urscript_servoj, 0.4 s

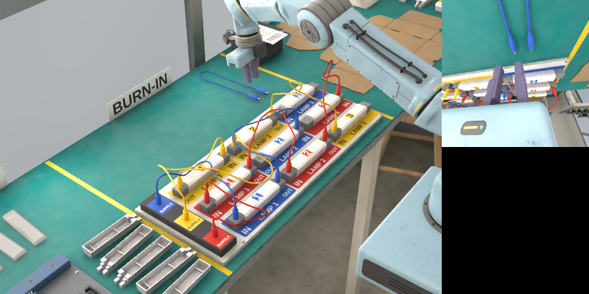R joints 6 67 -18 47 -13 92 132, 713 -151 875, -16 0 -99, 2 -100 -1, 21. Torso joints 517. Base. Camera -181 1002 1750, 53 -59 -61, -77 -64 -4
servoj([0.1086, 1.1732, -0.3117, 0.8154, -0.2185, 1.5974, 2.3088])
rq_move(182)
set_torso([0.517])
set_base([0.000, 0.000, 0.0000])

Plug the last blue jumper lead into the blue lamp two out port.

servoj([0.1142, 1.2561, -0.3178, 0.7390, -0.2103, 1.6144, 2.3366])
